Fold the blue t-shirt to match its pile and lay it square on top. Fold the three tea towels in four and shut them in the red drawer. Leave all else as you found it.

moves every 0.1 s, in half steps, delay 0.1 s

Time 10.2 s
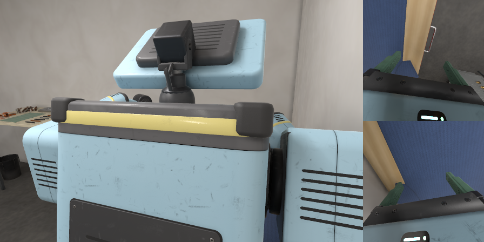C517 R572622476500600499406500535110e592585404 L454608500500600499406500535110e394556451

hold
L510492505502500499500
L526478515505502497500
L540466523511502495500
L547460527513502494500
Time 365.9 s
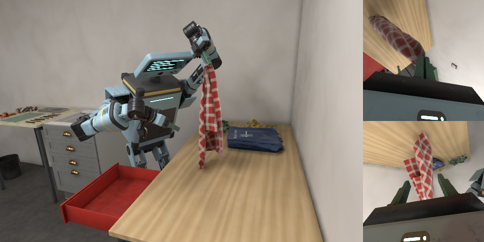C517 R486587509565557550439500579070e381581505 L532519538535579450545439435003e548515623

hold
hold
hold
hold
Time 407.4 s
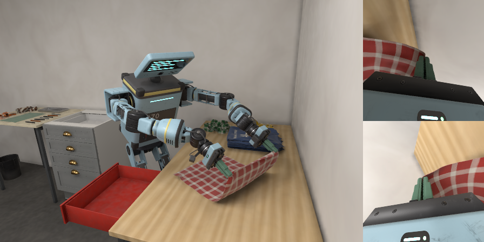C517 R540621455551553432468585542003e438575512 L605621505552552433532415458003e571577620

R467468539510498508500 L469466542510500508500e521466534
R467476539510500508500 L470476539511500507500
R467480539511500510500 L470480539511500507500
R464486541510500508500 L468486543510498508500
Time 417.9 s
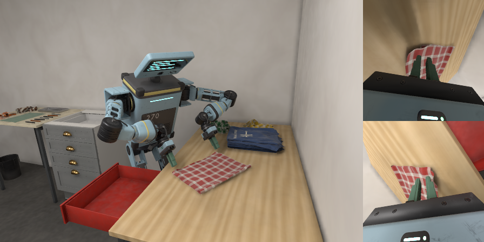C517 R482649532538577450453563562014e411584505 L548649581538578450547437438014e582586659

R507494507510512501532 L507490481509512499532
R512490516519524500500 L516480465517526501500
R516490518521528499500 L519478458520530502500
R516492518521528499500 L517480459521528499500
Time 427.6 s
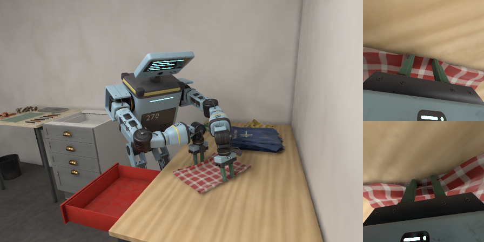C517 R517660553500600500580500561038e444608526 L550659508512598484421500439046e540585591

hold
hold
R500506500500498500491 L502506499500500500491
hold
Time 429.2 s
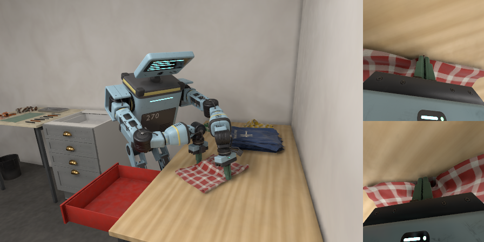C517 R517660553500600500579500561002e444608526 L550659508512598484421499439002e541585591

hold
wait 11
R498498501 L501500502
R497492502 L501492502
R497486502 L501484502502500499500
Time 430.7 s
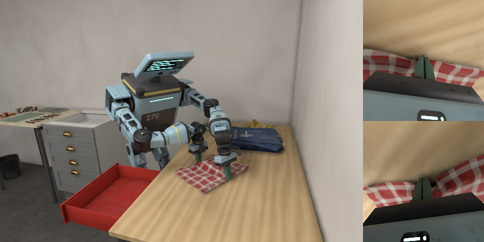C517 R516659553500600500579500561002e444608526 L550659508512598484421500439002e541585591

R495482503501500502500 L498480504
R495478503 L497480502
R495478503 L501478502
R497476502 L501476502
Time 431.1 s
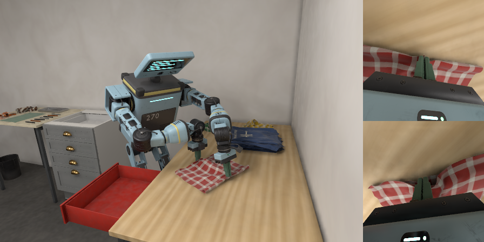C517 R515654554500600501579500561002e444606525 L550654508513598484420500439002e543582592

R498474504 L500474500501500502500
R498472504 L497472499
R499470503 L500468500503500501500
R499466503 L500466500503500501500
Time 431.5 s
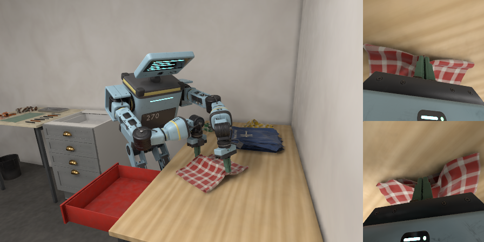C517 R515648554500600501579500561002e445604524 L550647508512598485421500439002e544578593

R498462504e507468489 L498464501502500503500
R498462504e506456482 L500462500
R498462501e506462487 L500460500503500501500
R498460501e505464490 L500462500504500502500
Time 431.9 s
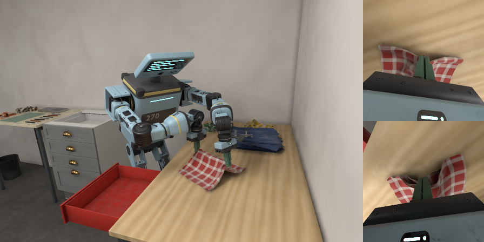C517 R515640555500600500579500561002e446598522 L550640509510599487421500439002e545575593

R498460501e505458490 L500460500
R499462503e505462492 L500462500501500502500
R498464504e503462493 L500464500503500501500
R498464504e502458492 L498466501
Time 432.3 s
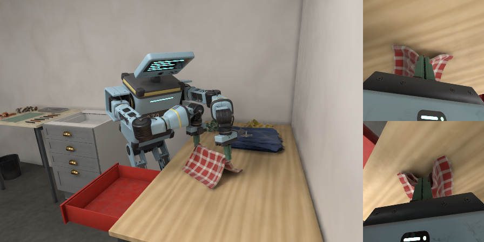C517 R514631555500600500579500561002e447587520 L550630509509599489421500439002e544570592

R498464501e503464493 L498466501
R498464501e503474498 L501464502501500502500
R499464503e503466498 L500464500
R499464503e502456496 L499464498
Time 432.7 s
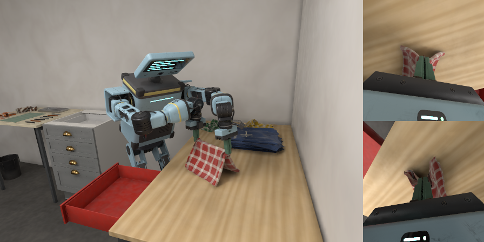C517 R514624555500600500579500561002e447582519 L550623509508599490421500439002e544567592

R498464501e501464497 L500466500
R500462500 L500464500501500502500
R499464503 L500464500
R499466503e503468501 L500466500
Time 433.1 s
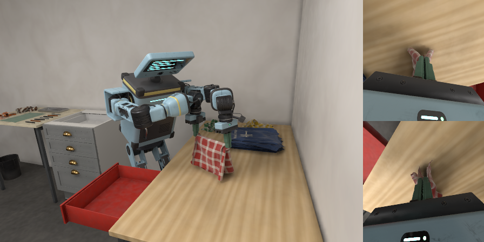C517 R514615556500600500579500561002e448574518 L550615509507599490420500439002e543563592

R499468503e500456500 L498468501
R498480501e497470499 L498480501
R500492500
L502502499
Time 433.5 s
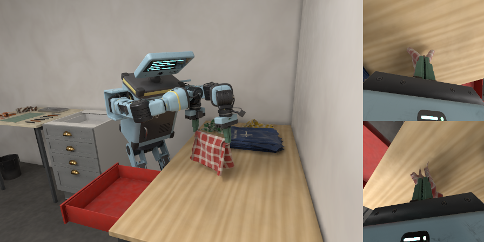C517 R514610556499600500579500561002e448567518 L550610509507599490420500439002e542560591

hold
hold
hold
hold
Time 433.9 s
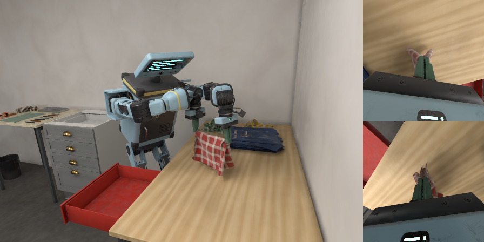C517 R514610556499600500579500561002e448567518 L550610509507599490420500439002e542560591

hold
hold
hold
hold
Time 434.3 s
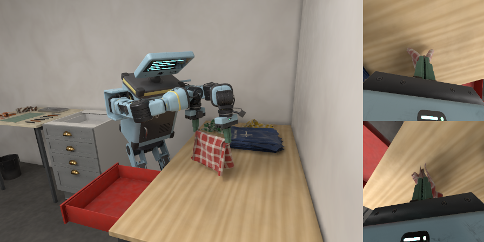C517 R514610556499600500579500561002e448567518 L550610509507599490420500439002e542560591

hold
hold
hold
hold
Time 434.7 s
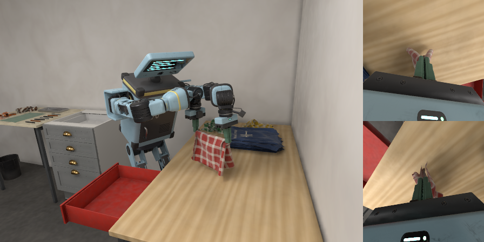C517 R514610556499600500579500561002e448567518 L550610509507599490420500439002e542560591

hold
hold
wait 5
B500500497
B499498490
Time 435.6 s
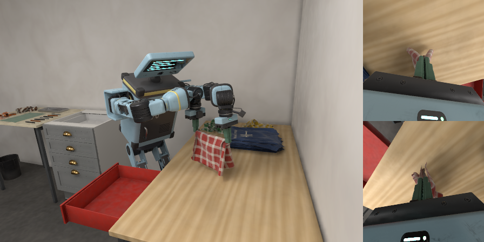C517 R514610556499600500580500561002e447567518 L549610509507599490420500440002e542560591

B498496481
L497498499502500499500 B498495472
B497494464
L499500498 B496493456
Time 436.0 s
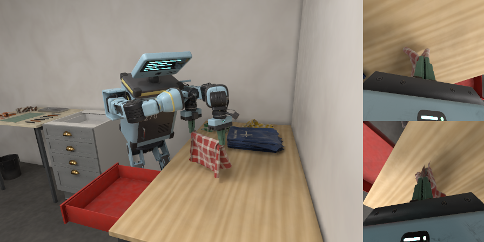C517 R505610549500600501584500554002e436567518 L536610500507599491416501446002e535560582

B495491449
B495490443
B494489437
B493489431
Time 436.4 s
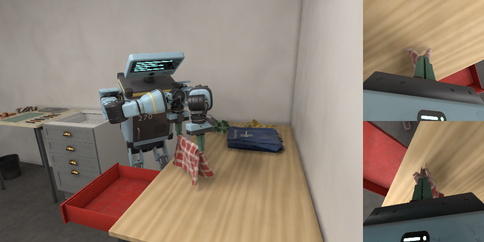C517 R484610539500600501592500539002e410567520 L507610485505599490408501462002e519560566

B493488427
B493487424
B493487422
L499500498498500501500 B493487421
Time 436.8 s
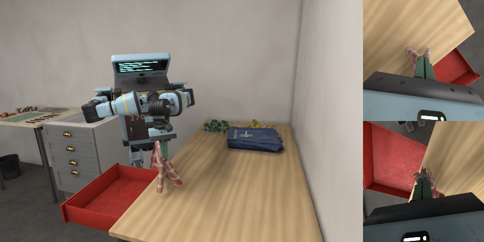C517 R458610532500600501598500519002e386567526 L469610474503599489402501481002e501560553

B492487420
B492487421
B493487423
B493487426
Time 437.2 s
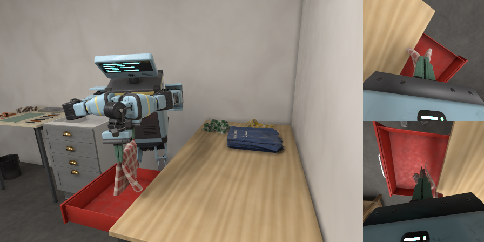C517 R422610531500600501600500492002e348567548 L416610472499599488400500509002e466560538

B493488430
B494489434
B495490439
B495491446
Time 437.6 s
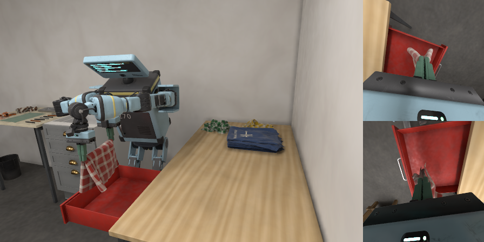C517 R398610536500600501596500473002e330567563 L382610479497599489404500527002e445560535

B496492453
B496493461
B497495469
B498496477
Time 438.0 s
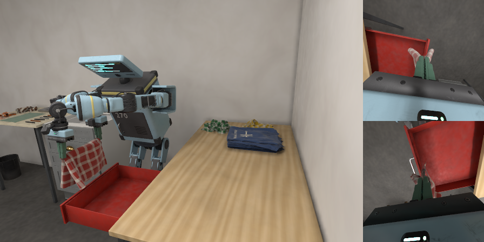C517 R380610543500600501591500459002e315567583 L355610489495599489409500541002e424560536

B499498485
hold
hold
hold
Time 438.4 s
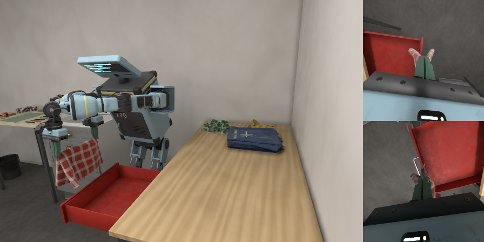C517 R377610544500600501590500457002e313567586 L351610491495599489410500543002e421560536

hold
hold
hold
hold
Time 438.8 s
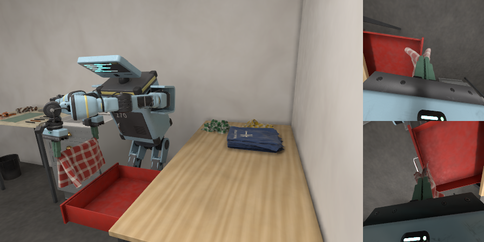C517 R377610544500600501590500457002e313567586 L351610491495599489410500543002e421560536

hold
hold
hold
hold
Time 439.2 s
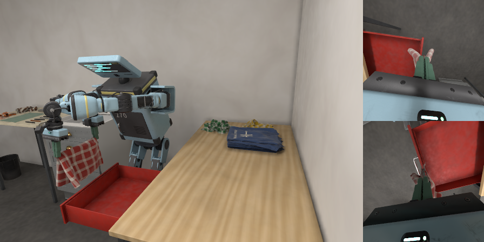C517 R377610544500600501590500457002e313567586 L351610491495599489410500543002e421560536

hold
hold
hold
hold
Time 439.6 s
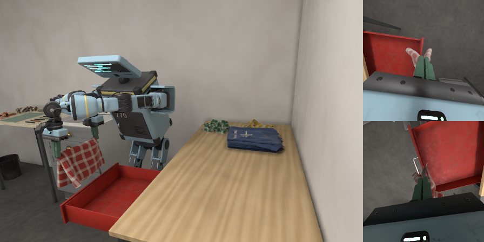C517 R377610544500600501590500457002e313567586 L351610491495599489410500543002e421560536

hold
hold
hold
hold
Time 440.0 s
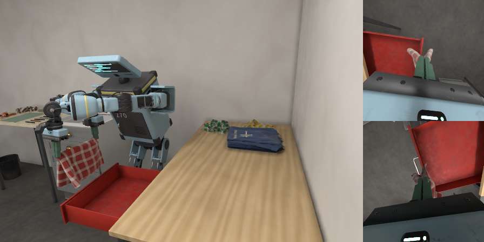C517 R377610544500600501590500457002e313567586 L351610491495599489410500543002e421560536

hold
hold
hold
hold
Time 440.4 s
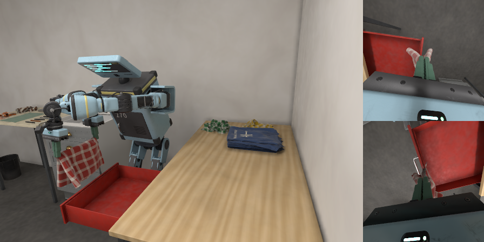C517 R377610544500600501590500457002e313567586 L351610491495599489410500543002e421560536

hold
hold
R519504505498498497500 L524504502498496497500
R540508508496494493500 L549508503494494494500
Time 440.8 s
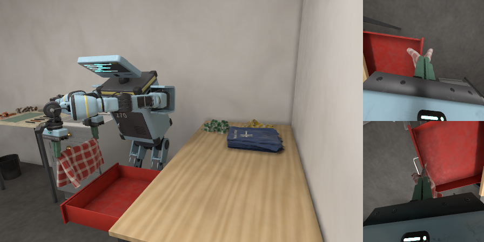C517 R378610545501600500591499458002e314567586 L353610491496599488409502542002e423560534

R549512507495494491500 L560510503493494493500
R549512507496494490500 L560510503495492491500
R545514508496494490500 L556512503496492490500
R544516506495496489500 L553514503495494491500
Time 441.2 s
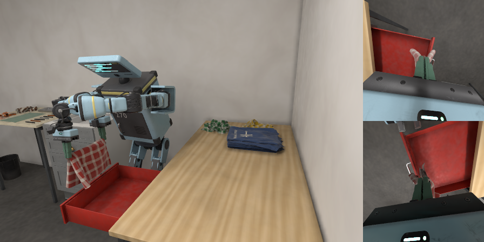C517 R389613546508600497592491462002e317570584 L366613492503599484407509537002e437559528

R545516505495496489500 L554516500495494491500e541492487
R548518506495496489500 L554518500495496489500
R547518504495498489500 L552518501495496489500
R546520502495500489500 L551520499495496489500
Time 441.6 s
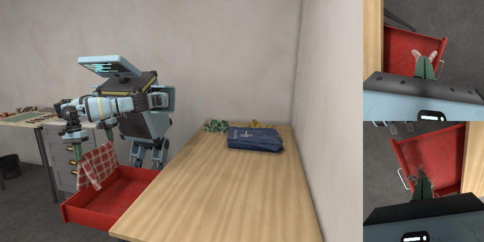C517 R399617547516598494592482465002e321575583 L378617492511597480407517533002e446558525

R547522500495500489500 L550522498495498489500
R549526500495500489500 L551526499497498488500
R549530500496500486500e518524496 L551530499496498486500
R548532499495500484500 L550532498494498487500
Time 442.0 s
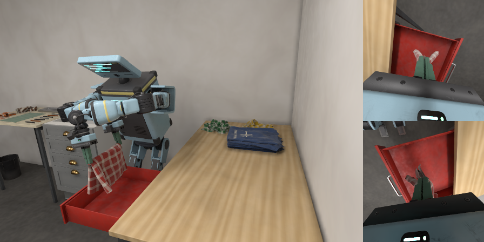C517 R410623547525596491590473465002e325580581 L389622492520595477409527531002e452559524

R550534498493500485500 L549532496494498487500e521504496
R550534498494500487500 L548534499496498486500e515502498
R547532497494500487500 L547532497494498487500
R546530495494500487500 L545532496494498487500
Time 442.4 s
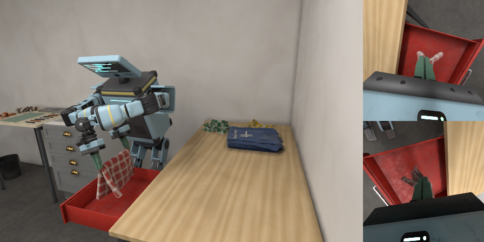C517 R421630547535593487587463467002e330587581 L400630491530592473411537528002e457561523

R542528493495500489500 L541528494495498489500
R540524492496500490500 L538522493496498490500
R538520493496500490500 L538518493496498490500
R535518493496500490500 L537518491498498492500
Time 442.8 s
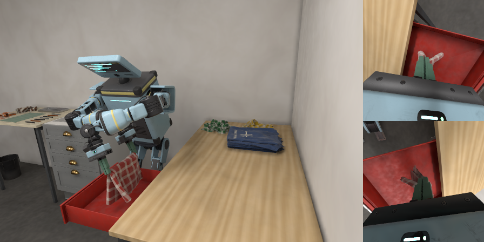C517 R430636545542589484583455468002e335593581 L409635489537588471414545525002e460563522

R534518494498500492500 L534518491498498492500
R534516494496500493500 L533518492498500492500
R533516492496500493500 L534516494498500492500
R533514492498500492500 L533514492496498493500
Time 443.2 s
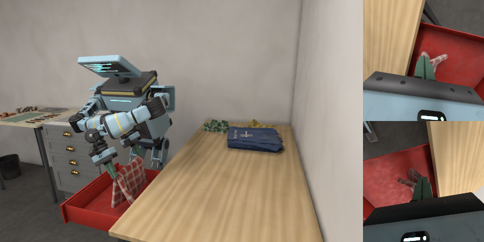C517 R437639543546587482581450469002e339596581 L416639488542586470416549524002e463564522

R531514493499500494500e521508499 L531514493497498495500
R530512491497500495500e521504499 L531512493499500494500
R528510492497500495500 L530510491499500494500
R526508493497500495500 L526508493
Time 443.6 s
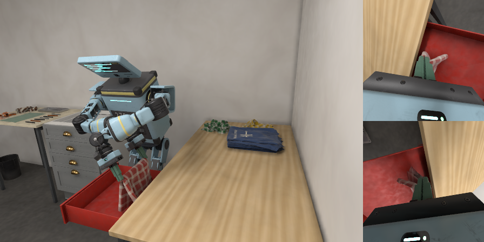C517 R444642541550584480579446470002e345598581 L423642486546583469419554522002e467566522

R526508493499500494500 L526508493498498497500e512500500
R524506493 L524506493498500497500e507496500
R514502496 L511504495499500498500
hold
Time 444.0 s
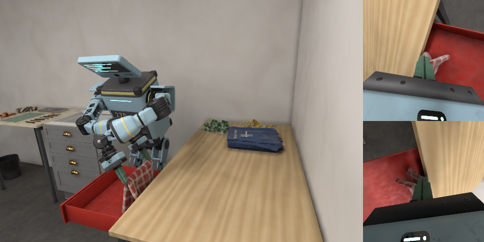C517 R449643540553583480577444470002e349600582 L428643484548582468420556522002e469566522

L500500500
hold
hold
hold
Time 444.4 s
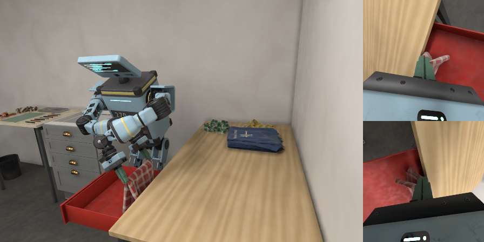C517 R449643540553583480577444470002e349600582 L428643484548582468420556521002e469566522

hold
hold
hold
hold
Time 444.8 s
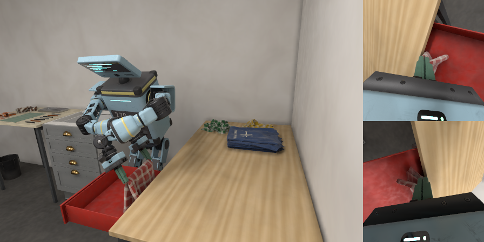C517 R449643540553583480577444470002e349600582 L428643484548582468420556521002e469566522

hold
hold
hold
hold
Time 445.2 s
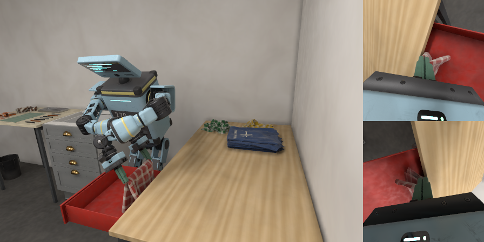C517 R449643540553583480577444470002e349600582 L428643484548582468420556521002e469565522

hold
hold
hold
hold
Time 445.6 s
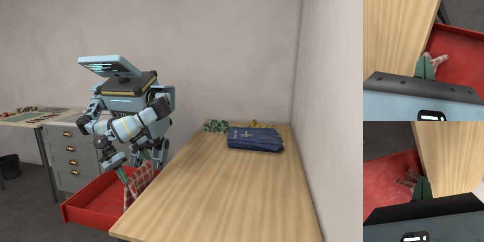C517 R449643540553583480577444470002e349600582 L428643484548582468420556521002e469566522

hold
hold
hold
hold
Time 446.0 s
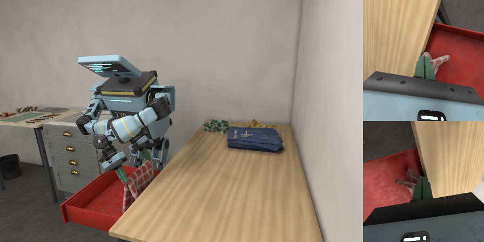C517 R449643540553583480577444470002e349600582 L428643484548582468420556521002e469566522

hold
hold
R503506501498498497500 L503506501498500497500
R507510503497498495500 L507510500499500494500
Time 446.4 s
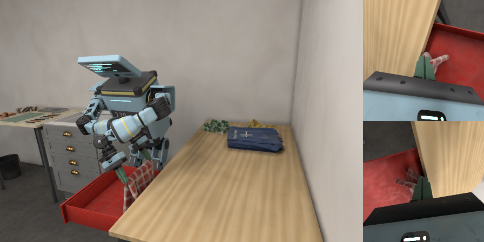C517 R449644540553582480577443471002e349600582 L428643484549581468420556521002e469566522

R507512503497500495500 L507512503499500494500
R507510503500500496500 L504510502498500497500
R502510503500500496500 L502510503498500497500
R500508504498500497500 L499508503498498497500
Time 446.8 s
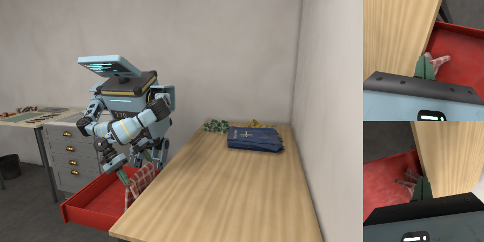C517 R450646541556580479575440472002e349603583 L429646485552579467422559520002e468567522

R494508506498500497500 L493508504498498497500
R486506508 L487506506500500496500
R477506509501500497500 L480506510
R472506512500498496500 L474506511499500498500
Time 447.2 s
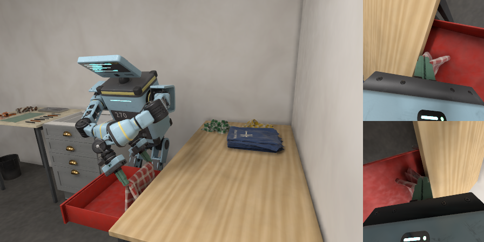C517 R448648542558579478573438472002e345605584 L427647487554577467424561519002e464569522

R470506512 L470506512499500498500
R471506511e467502504 L470506512499500498500
R474506511 L474506511
R477506512 L477506512
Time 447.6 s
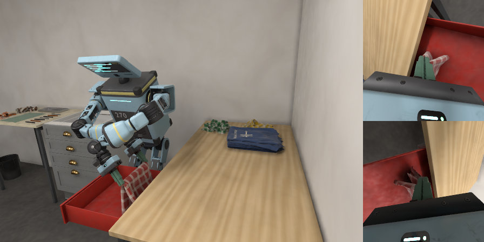C517 R441649545559578478573437473002e337606586 L420649489555577467424562519002e458571522

R478506511 L476506510
R477508512 L476508510
R476508510 L476508510
R476508510 L476508510e474502504
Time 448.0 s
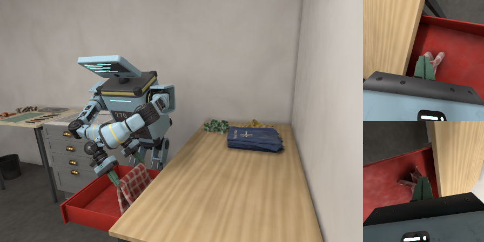C517 R436651547559578478573437473002e332608588 L415650492555577467424562519002e453573523

R476508510 L476508510
R478506511 L477506509
R487506506 L487504506
R497502502 L497502502
